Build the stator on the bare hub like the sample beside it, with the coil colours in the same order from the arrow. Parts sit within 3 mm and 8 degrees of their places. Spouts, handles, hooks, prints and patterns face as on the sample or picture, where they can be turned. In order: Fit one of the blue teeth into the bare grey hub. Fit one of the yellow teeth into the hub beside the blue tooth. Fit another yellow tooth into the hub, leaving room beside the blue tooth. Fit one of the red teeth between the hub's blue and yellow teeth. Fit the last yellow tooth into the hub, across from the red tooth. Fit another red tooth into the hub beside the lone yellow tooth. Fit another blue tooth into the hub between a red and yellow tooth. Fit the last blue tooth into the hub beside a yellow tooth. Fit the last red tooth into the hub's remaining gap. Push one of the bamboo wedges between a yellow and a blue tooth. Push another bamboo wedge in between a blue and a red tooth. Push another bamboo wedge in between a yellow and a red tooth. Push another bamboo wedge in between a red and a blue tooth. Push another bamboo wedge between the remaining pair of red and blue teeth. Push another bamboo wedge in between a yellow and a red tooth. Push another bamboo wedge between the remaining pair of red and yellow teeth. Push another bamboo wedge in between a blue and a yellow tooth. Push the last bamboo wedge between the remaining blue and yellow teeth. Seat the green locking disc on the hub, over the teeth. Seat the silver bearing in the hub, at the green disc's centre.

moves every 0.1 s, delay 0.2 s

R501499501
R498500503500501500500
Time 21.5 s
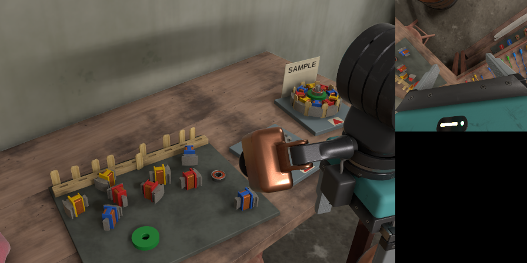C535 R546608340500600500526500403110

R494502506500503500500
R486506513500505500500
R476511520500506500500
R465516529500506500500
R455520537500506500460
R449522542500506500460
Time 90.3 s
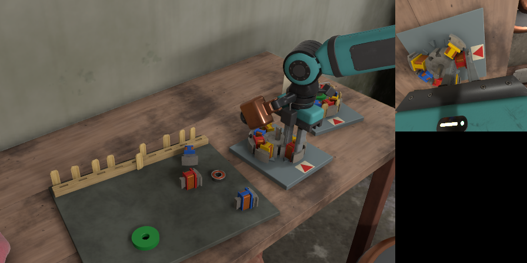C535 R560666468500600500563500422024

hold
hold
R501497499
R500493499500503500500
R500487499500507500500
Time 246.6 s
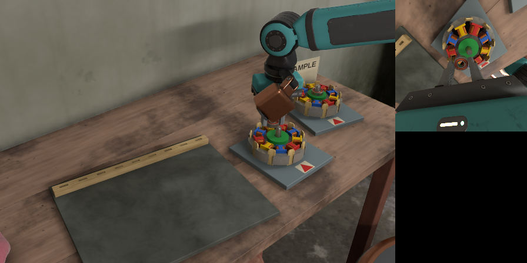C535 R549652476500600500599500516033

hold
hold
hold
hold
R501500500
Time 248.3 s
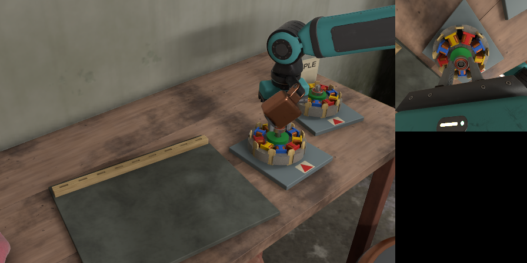C535 R552659478500600500599500516033

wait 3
R501500500
R501499500500500500510
R501498500500500500507
hold
hold
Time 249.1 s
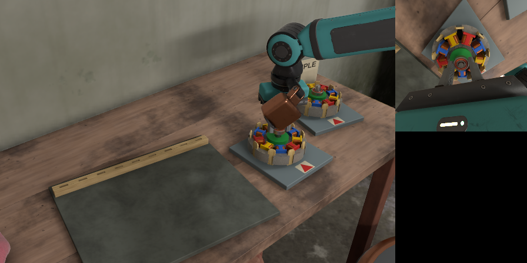C535 R552660478500600500599500516043

R501497499
R501494499
R501490499
R501489499
R501490499
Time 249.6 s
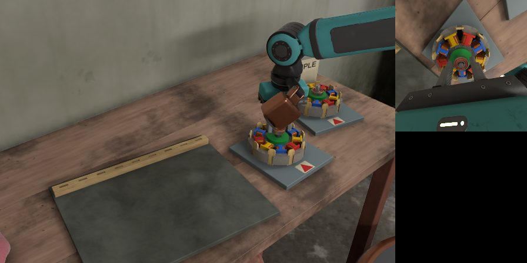C535 R552659478500600500599500516040

hold
R501496499
hold
R501498499500500501479
hold
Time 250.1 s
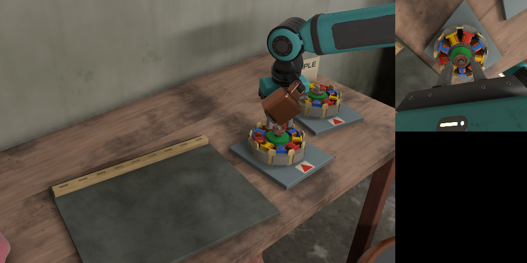C535 R552656478500600500599500516040

hold
hold
R501501500
R501505500
R501509500
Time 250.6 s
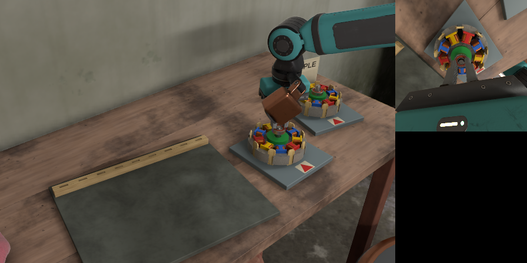C535 R552656478500600500599501516019

R501511499
R501512499
R501517499
R501521500
R501525500500500499500
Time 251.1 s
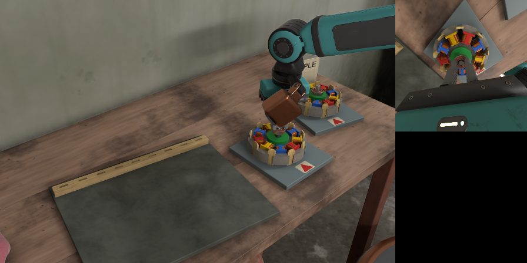C535 R552658478499600500599501516019

R501527500
R501527500
R501525499
R501522500
hold
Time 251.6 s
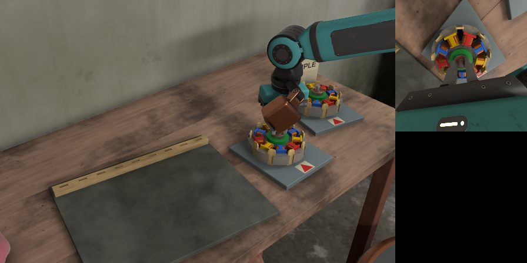C535 R552661478500600500599500516019

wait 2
R501510500
R501499500
R501493500
R502487499
R504476498
R507465496
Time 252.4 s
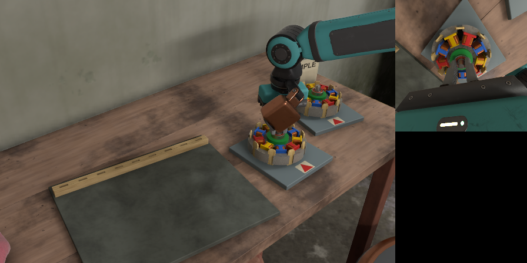C535 R552660478500600500599500516019

R514455491
R521450487500500500540
R528450482500500500540
R530454481500500500540
R528462482500500500535
